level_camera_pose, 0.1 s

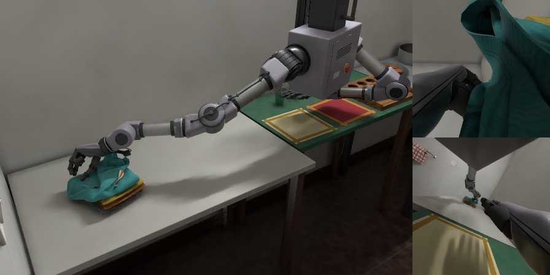R 412 841 1621, -47 80 -38, -76 -59 -29, 29, tips 55 104 74, 30 143 97, 5 154 102, -20 144 98, -44 122 85. L -473 825 1108, -47 68 -56, 81 9 -58, 32, tips 14 -23 124, 23 -70 125, 5 -70 125, -11 -40 66, -27 -38 59. Base. Camera 1703, -1 52 85, 100 2 0
R603710655453580462424441471029t500500500i500500500m500500500r500500500l500500500 L382706527453568444581509442032t500500500i500500500m500500500r500500500l500500500 B500500500

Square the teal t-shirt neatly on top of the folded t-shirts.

Rr500499500 L382706527454568443581507442023t501495500i500505500m500503500
